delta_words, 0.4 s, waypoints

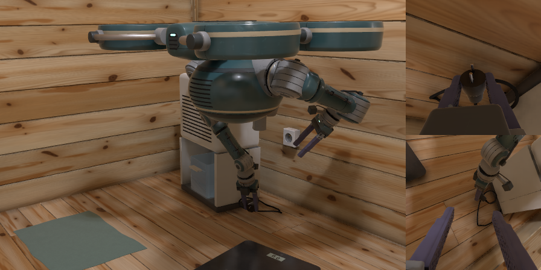R 342 448 1590, -59 77 26, -7 -38 92, 56. L 187 733 1729, 17 93 32, -90 1 43, 34. Camera 782, 0 24 97, 100 1 0

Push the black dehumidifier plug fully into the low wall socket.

R right 4 down 10 near 2 tipnear 6 cw 12 tipleft 8 L right 30 up 70 near 30 tipaway 3 ccw 25 tipright 15 close 34
